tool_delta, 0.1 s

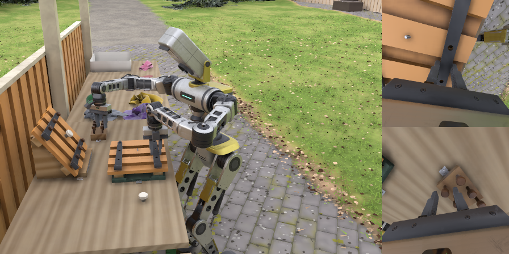R -475 738 1867, 0 100 0, -93 0 37, 36. L -155 742 1549, 0 100 0, 99 0 15, 27. Base. Camera 818, 0 37 93, 100 -1 0

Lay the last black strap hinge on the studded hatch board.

R500500500500500500464 L500500500500500500518 B500500500
